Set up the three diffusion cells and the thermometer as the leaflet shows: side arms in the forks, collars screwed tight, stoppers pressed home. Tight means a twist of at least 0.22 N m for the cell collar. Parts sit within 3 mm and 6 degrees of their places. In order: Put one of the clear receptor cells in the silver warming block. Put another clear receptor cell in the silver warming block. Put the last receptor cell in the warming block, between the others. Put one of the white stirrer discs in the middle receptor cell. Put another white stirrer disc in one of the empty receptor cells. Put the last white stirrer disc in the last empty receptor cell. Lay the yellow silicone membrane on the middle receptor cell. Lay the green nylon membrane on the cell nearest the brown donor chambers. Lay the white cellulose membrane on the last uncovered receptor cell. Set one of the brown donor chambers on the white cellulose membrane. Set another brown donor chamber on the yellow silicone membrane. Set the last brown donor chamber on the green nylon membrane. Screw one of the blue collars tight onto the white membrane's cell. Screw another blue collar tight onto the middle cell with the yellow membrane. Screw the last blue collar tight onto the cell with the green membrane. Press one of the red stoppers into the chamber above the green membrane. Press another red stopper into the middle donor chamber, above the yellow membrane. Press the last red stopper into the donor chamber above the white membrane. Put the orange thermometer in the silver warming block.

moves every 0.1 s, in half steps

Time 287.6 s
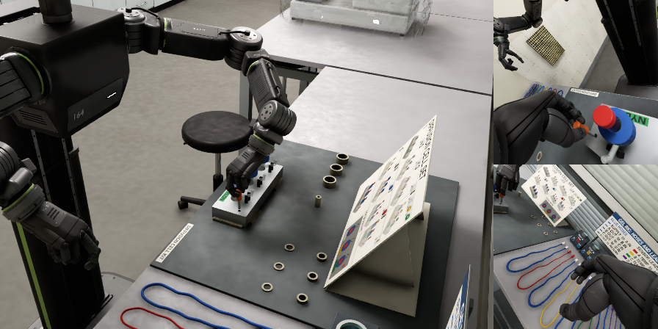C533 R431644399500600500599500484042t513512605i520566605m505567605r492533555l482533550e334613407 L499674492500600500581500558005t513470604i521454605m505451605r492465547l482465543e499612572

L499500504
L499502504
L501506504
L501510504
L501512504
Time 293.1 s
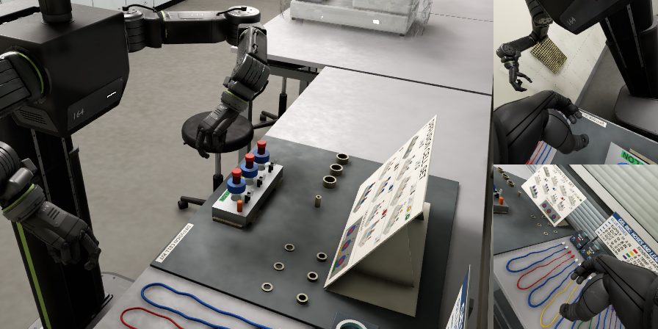C533 R431644399500600500599500484042t513512605i520566605m505567605r492533555l482533550e334613407 L482648496500600500581500558026t513480604i520441605m505441605r492466555l482468550e499600581

hold
hold
hold
hold
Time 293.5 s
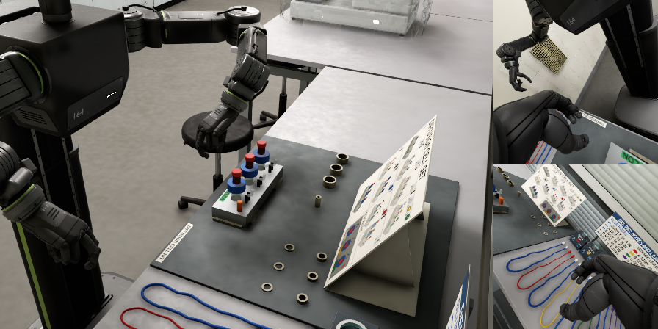C533 R431644399500600500599500484042t513512605i520566605m505567605r492533555l482533550e334613407 L482648496500600500581500558026t512480604i520441605m505441605r492466555l482468550e499600581

hold
hold
hold
L499498502
done
